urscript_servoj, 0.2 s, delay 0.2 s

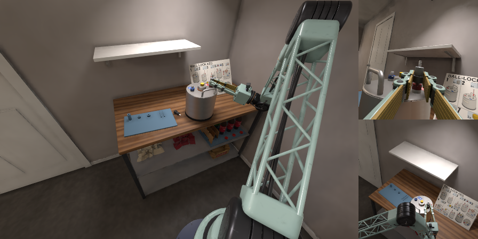R joints 53 53 106 91 101 21, 741 -389 244, 75 63 19, 64 -77 0, 27. Torso joints 20. Camera 57 176 658, 69 -31 -66, -41 -91 0
servoj([0.9215, 0.9264, 1.8491, 1.5949, 1.7677, 0.3717])
rq_move(216)
set_torso([0.020])

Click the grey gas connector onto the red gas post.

servoj([0.9219, 0.9428, 1.8452, 1.5885, 1.7589, 0.3617])
rq_move(230)
